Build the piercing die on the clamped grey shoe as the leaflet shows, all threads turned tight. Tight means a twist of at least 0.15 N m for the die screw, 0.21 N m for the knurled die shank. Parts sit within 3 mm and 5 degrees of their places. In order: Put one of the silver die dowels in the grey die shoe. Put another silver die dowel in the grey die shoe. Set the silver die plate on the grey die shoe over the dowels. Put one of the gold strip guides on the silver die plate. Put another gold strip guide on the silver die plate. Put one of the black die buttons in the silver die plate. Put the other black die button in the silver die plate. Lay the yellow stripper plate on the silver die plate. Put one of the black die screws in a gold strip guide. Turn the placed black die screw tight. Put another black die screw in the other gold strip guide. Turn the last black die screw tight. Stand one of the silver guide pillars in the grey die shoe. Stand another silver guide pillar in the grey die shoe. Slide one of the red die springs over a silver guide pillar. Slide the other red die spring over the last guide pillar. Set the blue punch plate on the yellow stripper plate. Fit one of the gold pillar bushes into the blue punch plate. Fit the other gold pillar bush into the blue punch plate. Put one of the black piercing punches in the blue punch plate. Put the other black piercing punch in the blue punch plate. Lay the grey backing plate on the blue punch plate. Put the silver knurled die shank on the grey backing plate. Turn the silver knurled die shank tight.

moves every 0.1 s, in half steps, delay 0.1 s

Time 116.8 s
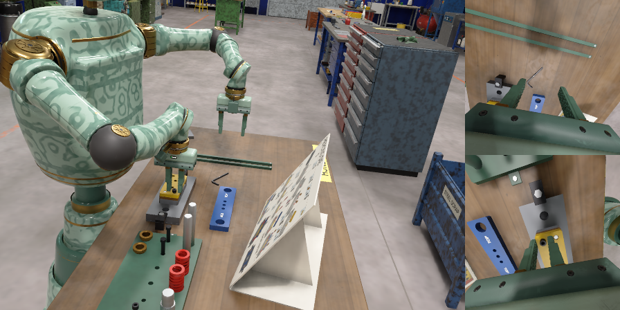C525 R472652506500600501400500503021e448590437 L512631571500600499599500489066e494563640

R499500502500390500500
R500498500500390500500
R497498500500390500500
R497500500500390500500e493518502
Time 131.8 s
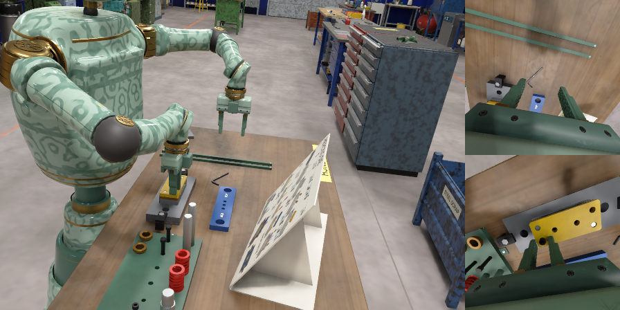C525 R472652506501600501500499600022e450586437 L513631571500600499599500489066e494563640

R498500499500388500500
R500500500500390500500
R500500500500390500500
R499498502500390500500e493516502
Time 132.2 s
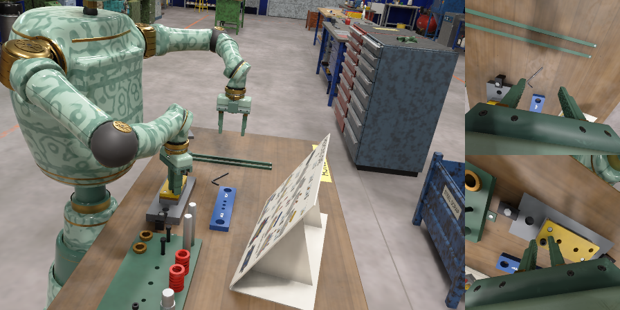C525 R472652506501600501427499568022e449588437 L512631571500600499599500489066e494563640

R497498500500390500500
R498500499500390500500
R500500500500390500500
R500500500500390500500
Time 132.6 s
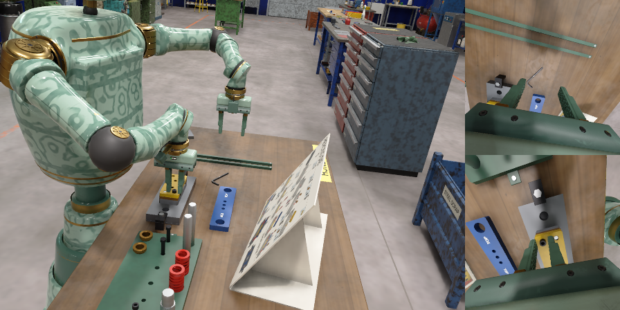C525 R472652506500600501400500494022e447591437 L512631571500600499599500489066e494563640

R499500502500388500500
R497500500500388500500e495518503
R498500499500390500500
R498500499500390500500
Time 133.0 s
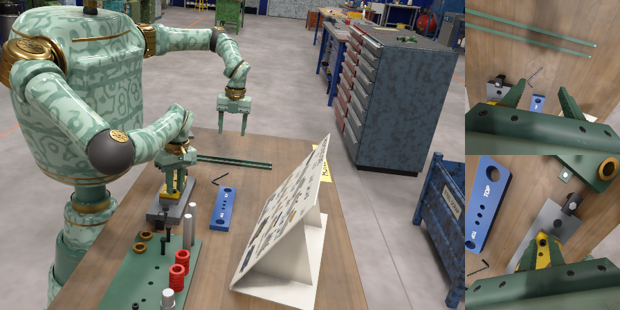C525 R472652506500600501437501422022e446594438 L512631571500600499599500489066e494563640

R500498500500390500500
R499498502500398500500
R499500502500436500500
R500500500500476500500
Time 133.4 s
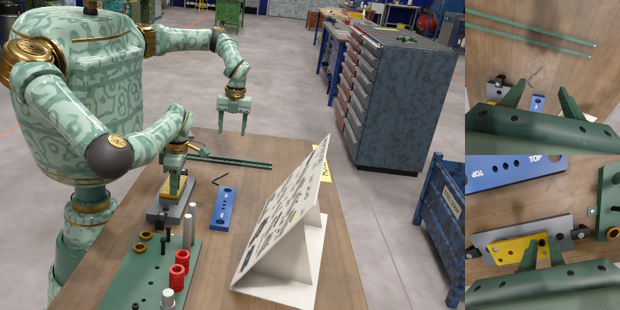C525 R472652506500600500507500400022e446596438 L512631571500600499599500489066e494563640

hold
R500498500500500500478
hold
R500500497
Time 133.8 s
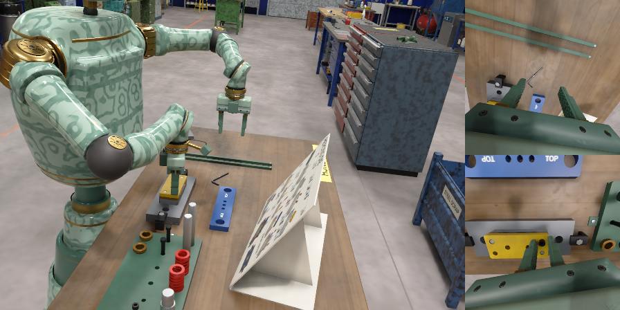C525 R472652506500600500512500401012e446596438 L512631571500600499599500489066e494563640

hold
R500500497500508500500
R500500497500546500500e498500499
R498500499498588499500
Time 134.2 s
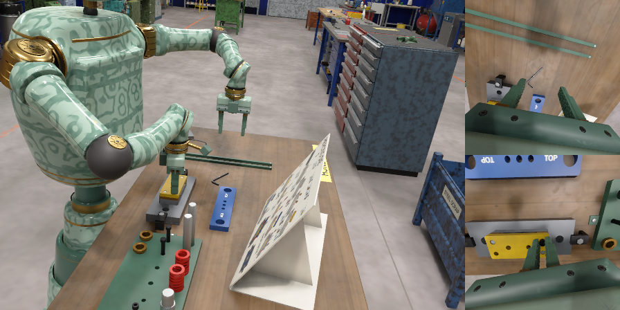C525 R472652506500600501499501400012e446596438 L512631571500600499599500489066e494563640

R498500499498608499500
R498500499498610499500e505488497
R498500499500612500500
R500500500500610500500
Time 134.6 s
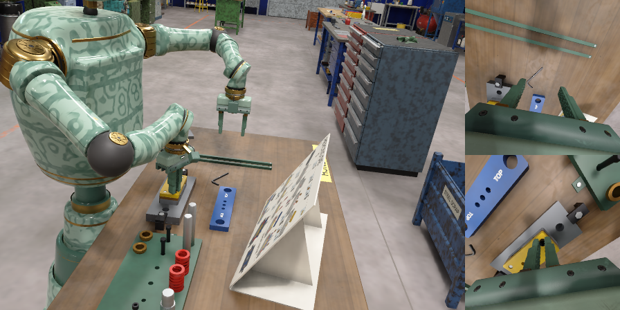C525 R472652506500600501427501432010e447593438 L512631571500600499599500489066e494563640

R500500500500610500500e504490498
R500500500500610500500
R500500500498610499500
R500500500498610499500e503490500
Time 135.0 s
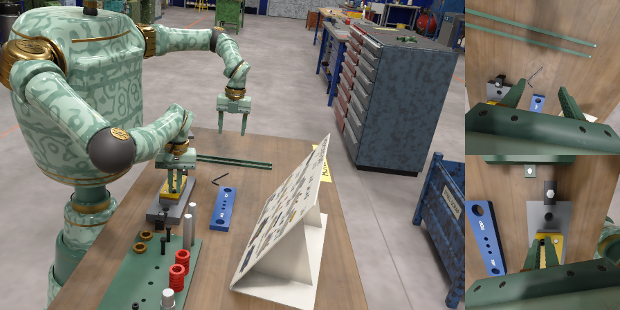C525 R472652506500600501400500507010e448590437 L512630571500600499599500489066e494563640

R500500500500610500500
R500500500501610498500
R503500500501610498500
R503500500500612500500e504492501
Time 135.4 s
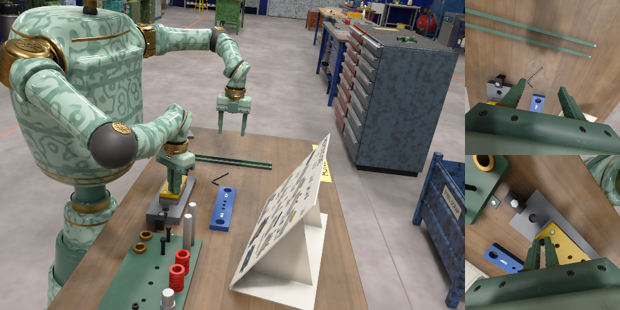C525 R472652506501600501437499577010e449587437 L512631571500600499599500489066e494563640

R503500500500610500500
R503500500498610499500
R503500500498610499500
R503500500500610497500e503492500
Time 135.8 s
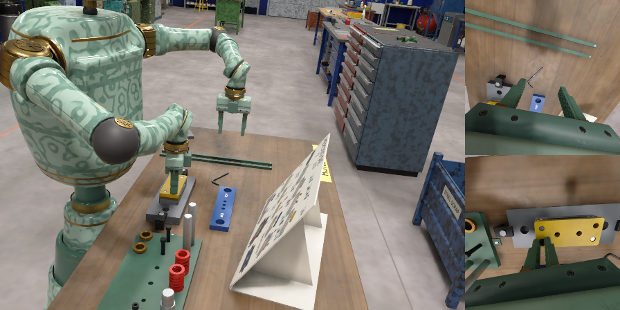C525 R472652506500600501513499599010e450585437 L512630571500600499599500489066e494563640

R503500500500610497500
R504500498500604497500
R502500497500566500500
R502500497500524500500
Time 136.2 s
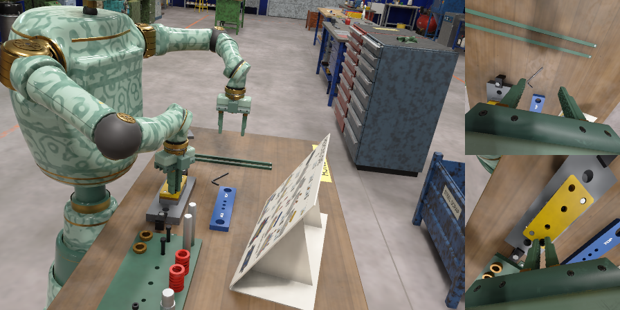C525 R472652506500600501573499569010e451583437 L512630571500600499599500489066e494563640

hold
hold
R500500500500500500500
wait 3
R501500498498454499512
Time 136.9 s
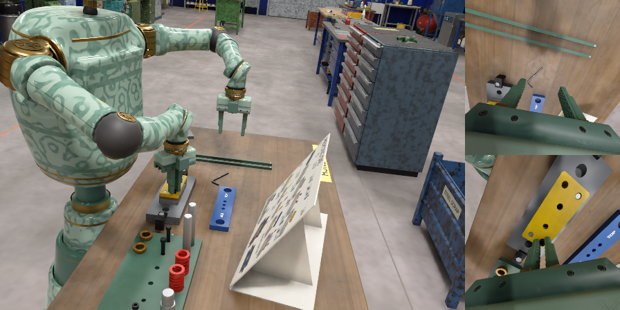C525 R472652506500600501574499567010e451583438 L512631571500600499599500489066e494563640

R502500497498408499500
R501500498500390500500
R500500500502390501500
R500500500500390500500
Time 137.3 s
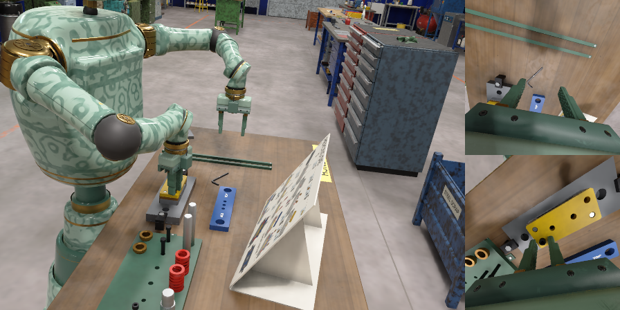C525 R472652506501600501520499598022e450584437 L513631571500600499599500489066e494563640

R498500499500390500500
R497498500500392500500e493516499
R499498502500390500500
R499500502500390500500
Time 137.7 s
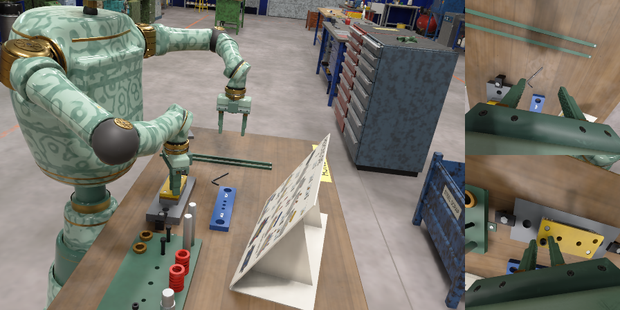C525 R472652506501600501443499582022e449587437 L512631571500600499599500489066e494563640

R500500500500390500500
R498500499500390500500
R498500499500390500500
R500500500500390500500e495516503
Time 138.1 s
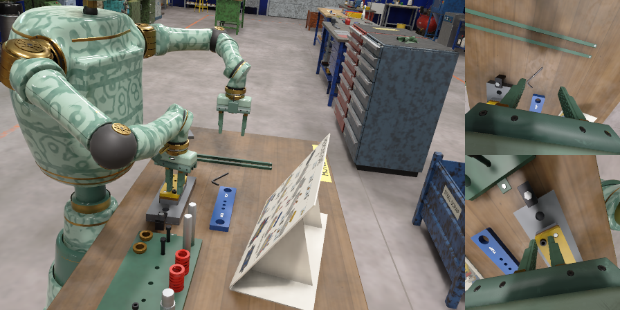C525 R472653506500600501401500515022e448589437 L512631571500600499599500489066e494563640

R500500500500390500500
R499500502500390500500
R500498500500390500500
R498500499500390500500
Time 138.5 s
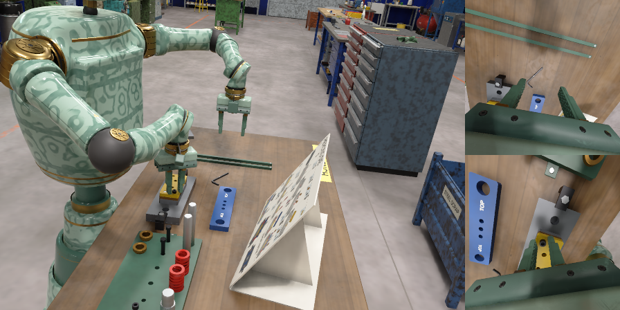C525 R472653506500600501422501438022e447592437 L512631571500600499599500489066e494563640

R498500499500390500500
R499500502500390500500e493518502
R499498502500398500500
R498500499500436500500
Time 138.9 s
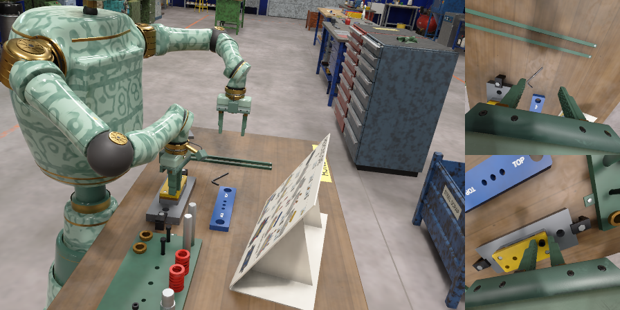C525 R472653506500600500491500400022e446595438 L512631571500600499599500489066e494563640

R500500500500476500500
hold
R499498502500500500478
hold
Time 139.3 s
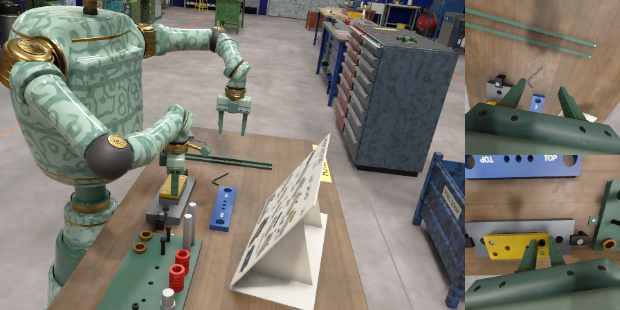C525 R472653506500600500510500401017e446595438 L512631571500600499599500489066e494563640

hold
hold
R498498499500508500500
R498500499500546500500
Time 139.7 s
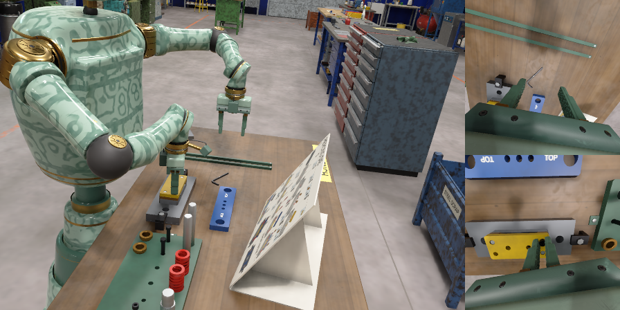C525 R472653506500600500508500400012e446595438 L513631571500600499599500489066e494563640

R498500499498586499500
R498500499498606499500e504492498
R500500500500610500500
R500498500500610500500
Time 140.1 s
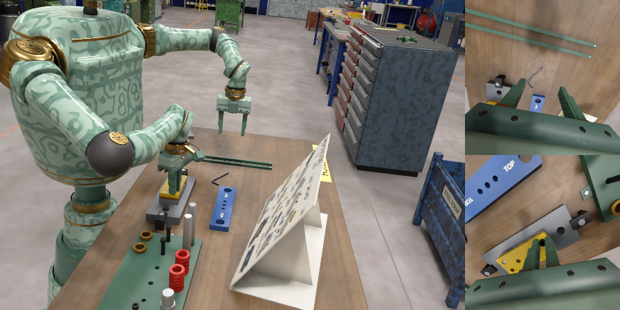C525 R472653506500600501441501419012e447593438 L512631571500600499599500489066e494563640

R500498500498610499500
R500498500498612499500e503490500
R500498500500610500500
R500498500501610498500
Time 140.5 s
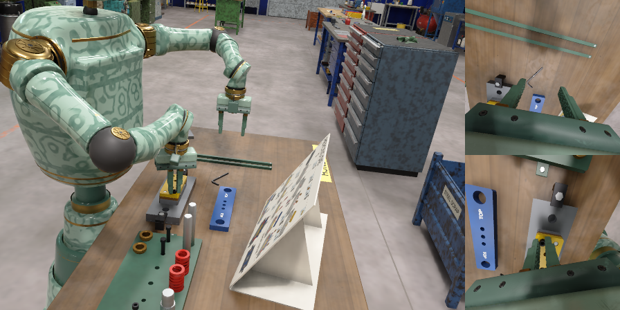C525 R472653506500600501401500488012e448590437 L512630571500600499599500489066e494563640

R500498500498610499500
R500498500500610500500e506490499
R500498500500606500500
R500500500500468500500
